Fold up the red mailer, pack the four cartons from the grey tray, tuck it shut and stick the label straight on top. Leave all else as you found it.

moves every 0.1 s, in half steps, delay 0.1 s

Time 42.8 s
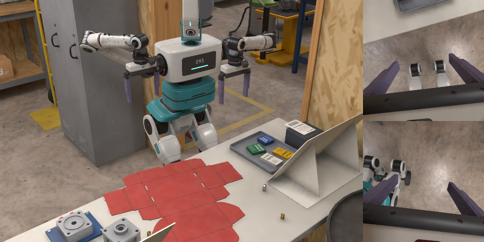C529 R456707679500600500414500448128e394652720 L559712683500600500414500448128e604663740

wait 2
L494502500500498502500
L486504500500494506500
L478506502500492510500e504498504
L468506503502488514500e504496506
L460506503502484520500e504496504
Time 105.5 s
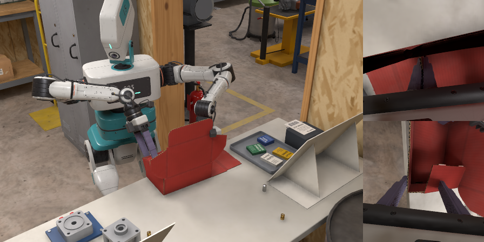C529 R471729585535585461540449424077e375656599 L523746590503600491411499454002e546674666

R544528515528500514500 L476526504
R540534517536496523500
R534538521538482527500 L472526504
R526544524540466529500
R506506494500500500510 L504508496502500502500
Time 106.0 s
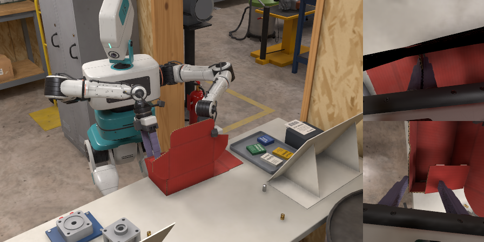C529 R473728586519594470543465417077e386656599 L524746590504600491411500454003e546674667

hold
hold
hold
R498510500508498502490 L494508498500504500500
R498510500506498502500
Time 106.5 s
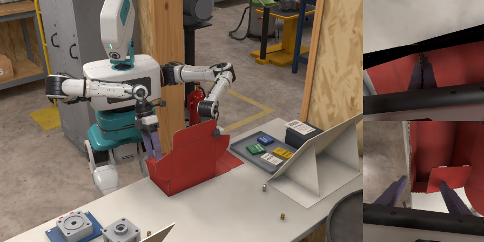C529 R473728585520592467542462418087e386656600 L526745590504600491412499453002e546674667

hold
hold
R500512502
hold
L496508500
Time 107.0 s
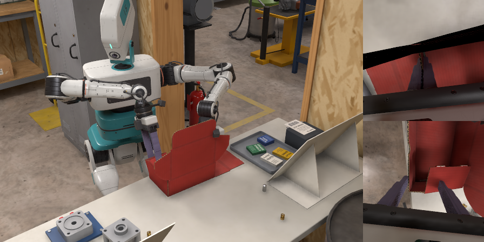C529 R473728584520593468542463417078e386656600 L526745590504600491412499453002e546674667

R500512504
hold
L496508500
hold
hold
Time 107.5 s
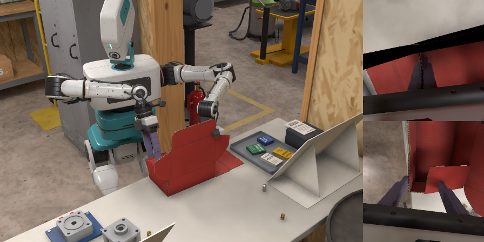C529 R473728584520593468542463417077e386656600 L526745590504600491412499453002e546674667

R496508502496492494509 L496514500
R494504500486486484500 L496520500
R490500500484484480500 L496528500
R490498500484484480500 L498534500
R492494496484484480500 L498540500
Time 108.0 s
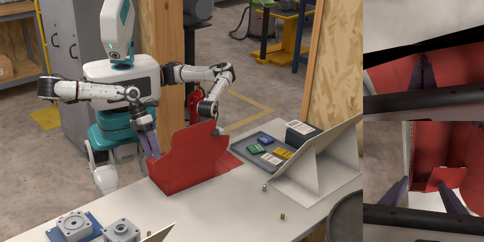C529 R472728585533587462544451425086e377656599 L525746590504600491411499454002e546674667

R494494496486484480500 L498546502
R502498490 L498548502502500500500
R510502482504496500500e498500500
R514502478508498506500
R514500478508500504500
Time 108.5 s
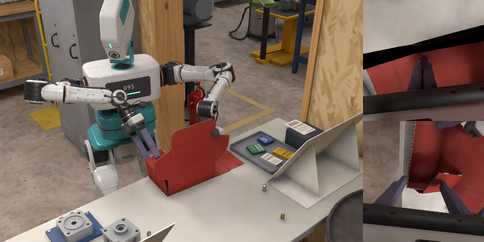C529 R472726583548578459544439434086e367659598 L525746590504599491411499454002e546674667

R514502480508500504500
R516502480508500504500
R518502480508500504500
R516504482506498502500
R512504488
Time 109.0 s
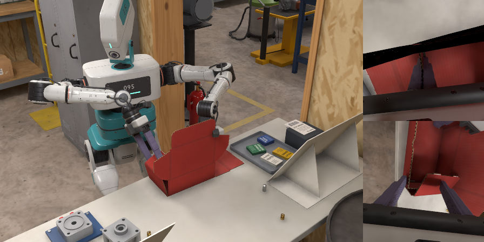C529 R475725579544583465546446430086e371660597 L525746590504599491411499454002e546674667

R506504492502500500500
hold
hold
R516506500498504500500
R530510506498506502500
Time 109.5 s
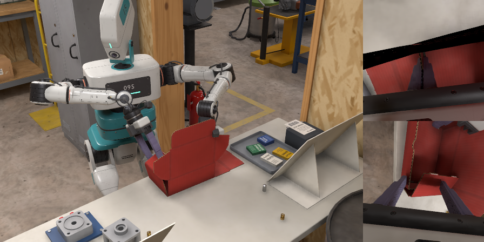C529 R476725578544583467547447429086e372660597 L525746590504599491411499454002e546674667

R532522511502506506500
R528536508508504508484
R520538506516504516500e550506501
R510532504522502524500e556506503
R504522502524498528500
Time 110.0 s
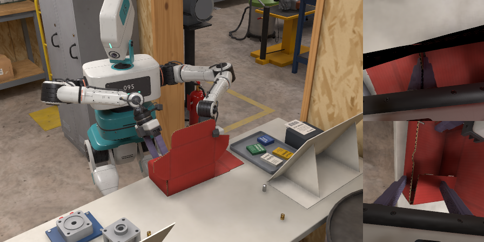C529 R482730581536588469547454425086e384660597 L525746590504599491411499453002e546674667

R498518502524492530500
R490514504518480528500
R484514502510466524500
R480512500504456520500
R480512498502452516500
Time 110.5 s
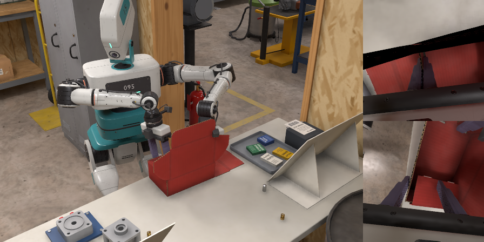C529 R480734583514598488567482428071e397664598 L525746590504599491412499453002e546674667

R480514494500448514500e498506498
R482514490498444512500e496504498
R484512484496442510500e494508496
R488514482496442508500e494512494
R490516482496444508500e496512494
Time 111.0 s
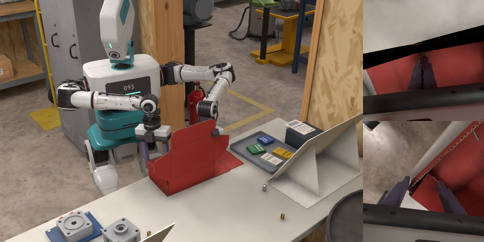C529 R475736582507599491595491472071e396667597 L525746590504599491412499453002e546674667

R494514482496444508500e498510496
R496514480498444508500e500512496
R498514478498444506500e500512496
R500516476498442506500
R498518476498446506500
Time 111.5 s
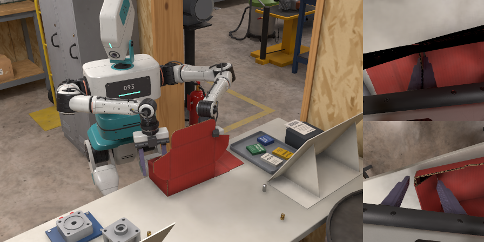C529 R473738578506599491596497526071e395670595 L525746590504599491412499453002e546674667

R494524480498464504500
R490526484498484504460
R490524488498494504460
R492520490500498506460
R494518492
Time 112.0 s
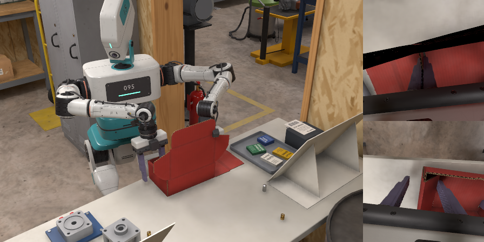C529 R472740574508599491584498554071e394673594 L525746590504599491412499453002e546674666

R482514486498502508460 L500548502
R480514486496502508490
R482512488498502508490
R482512488498502508490
R486512490498502508490
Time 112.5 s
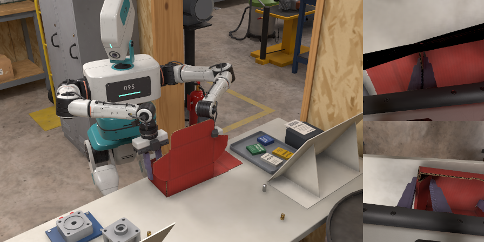C529 R473740575509599491584497554032e394673594 L524746589504599491411499453002e546674666

R486512490500500508490 L506548504
R486514490500500506490
R488518490
R490526492500502506490
R490532492500502506490
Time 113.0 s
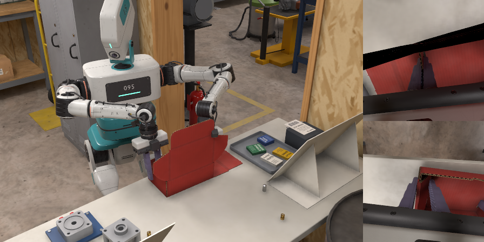C529 R473741574508599491584498554028e394673594 L524746589504599491411499454002e546674666

R492538494500500506490
R494546496500500506490
R496550496502502506490
R500550498502502504490
R502542500502500504491e506506500
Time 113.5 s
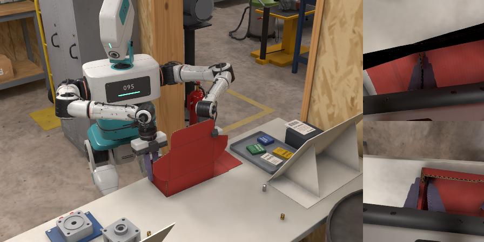C529 R472742574507599490585499553017e394674594 L524746589504599491411499454002e546674666

hold
hold
hold
R506538504502502504496
hold
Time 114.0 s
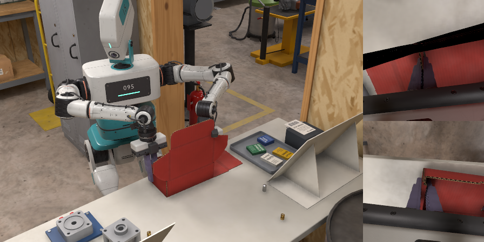C529 R471743573507599490584500554011e394673594 L524746589504599491411499453002e546674666

R508538504
hold
hold
hold
hold
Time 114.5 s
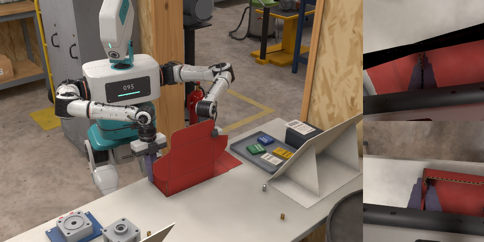C529 R471743573507599489584500554009e394673594 L524746589504599491411499453002e546674666

hold
R508530502
R506522500504500502500
R506514498
R506508496
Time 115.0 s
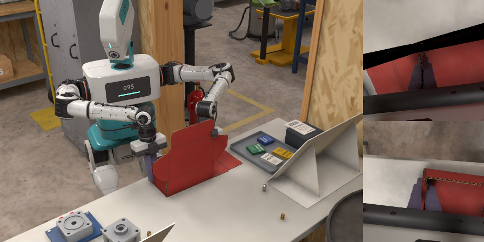C529 R471743573507599490584500554009e394673594 L524746589504599491411499453002e546674666

R506506494502500502500
hold
hold
hold
hold
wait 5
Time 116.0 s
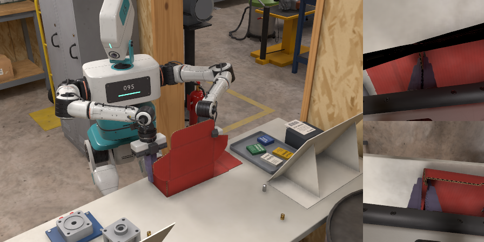C529 R471743573506599490583500555008e394674594 L524746589504599491412499453002e546674666

hold
hold
hold
hold
hold
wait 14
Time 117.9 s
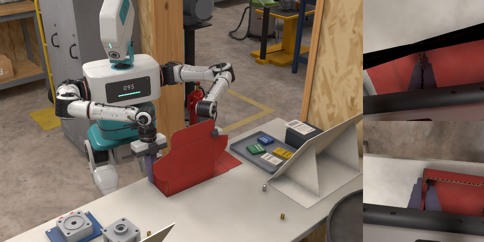C529 R471743573506599490583500555008e394674594 L524746589504599491412499453002e546674666

R504506498
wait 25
R504512498
R504520496
R502526496
R502534496
R502540496
R502546496
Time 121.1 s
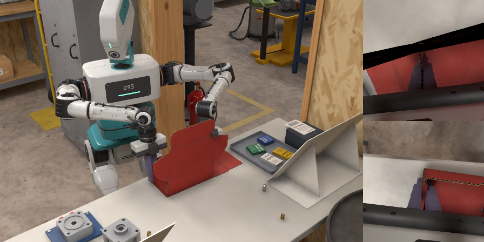C529 R471743573507599490584500555009e394674594 L524746589504599491412499453002e546674666

hold
R500542496
hold
hold
R500538496504502502497
R500538498504502504497
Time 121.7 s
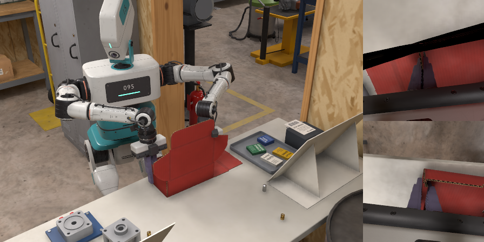C529 R471745573507599490584500555009e394675594 L524746589504599491412499453002e546674666

hold
R500538498504500502497
R500542496
R500546496
R500550496
R500556496
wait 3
R500544496
R500532496
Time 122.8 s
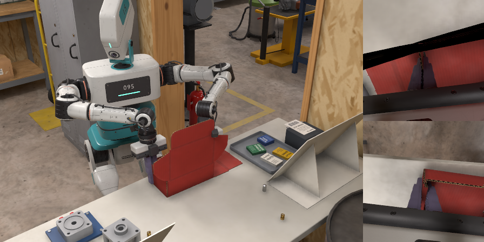C529 R471745573507599490584500555009e394675594 L524746589504599491412499453002e546674666

R502520496
R502510496504500504514
R502508496
hold
hold
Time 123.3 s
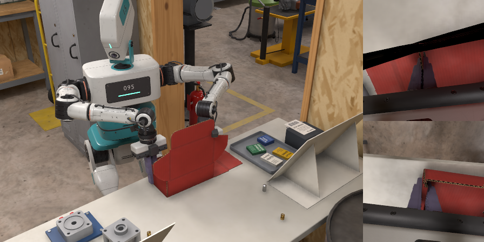C529 R471745573507599489583500555008e394675594 L524746589504599491412499453002e546674666

R502506494502502502500
hold
hold
hold
R500494496500500502493e500486504
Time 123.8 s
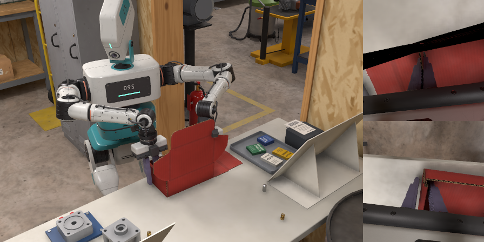C529 R471745572506599491584500554023e394675594 L524746589504599491412499453002e546674666

R500482498
R502474498
R502476498500498500500
R502488498
R500498496
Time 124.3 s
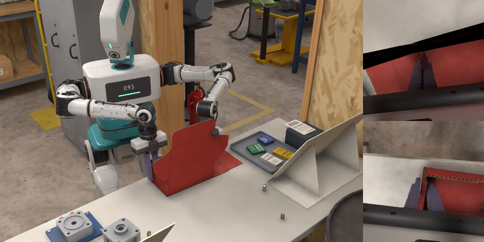C529 R471740573506599490583500555016e394672595 L524746589503599490412498453002e546674667

hold
R500504496502500500492
hold
hold
hold
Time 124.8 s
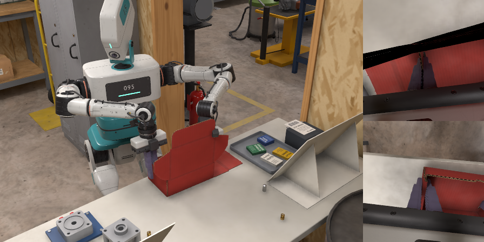C529 R471739573506599491583500555009e394672595 L524746589503599490412498453002e546674667

R500504496502502500497
R500514496
R502524496502500500500
R502534496
R502544496
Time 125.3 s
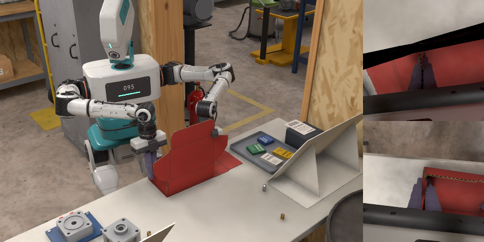C529 R471740573506599491583500555008e394672594 L524746589504599491412499453002e546674666

R502556496
R502566496
R502566496502500502506
hold
hold
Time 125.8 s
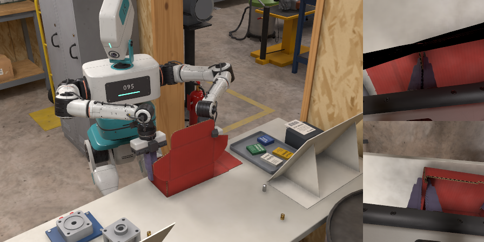C529 R471741573507599489583500555009e394673594 L524746589504599491412499453002e546674666

hold
hold
hold
hold
hold
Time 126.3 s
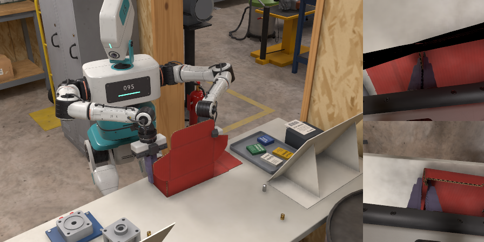C529 R471744572507599490583500555009e394675594 L524746589504599491412499453002e546674666

R500536500504500502490
R500538500
R500540500
R500542500
R500542500
R500544500 L506546504502502500528
L504542502
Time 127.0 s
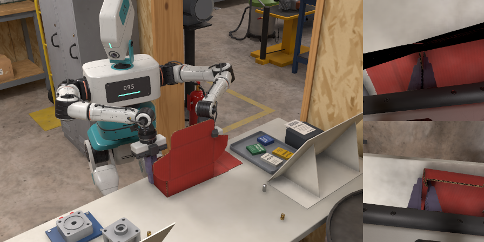C529 R471745572507599490583500555008e394675594 L524746589504599491412499453002e546674666

L504536502
L502530500
L516524508
L516518506
L514508506
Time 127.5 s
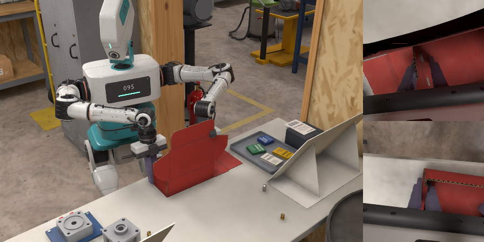C529 R471745572507599490583500555008e394675594 L522745589503599490411498454029e545674665

L508472508504496498500
L498434508504492500500e492462506
L490416506502490502500e488454506
R502544500 L488424506502494502505e488460506
R500544500 L480444504498510506500e498478510
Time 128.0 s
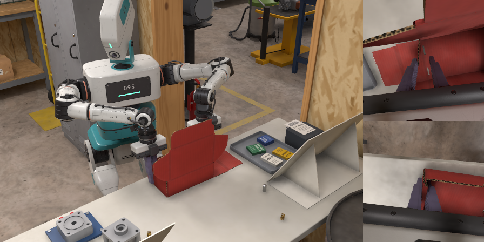C529 R471745572507599489583500555008e393675594 L522731592504600492414499449030e544668667

L470468502492528510500
L462488501488542514500
L454496501484552516500
L452500499482554518500
L452502499482554518500
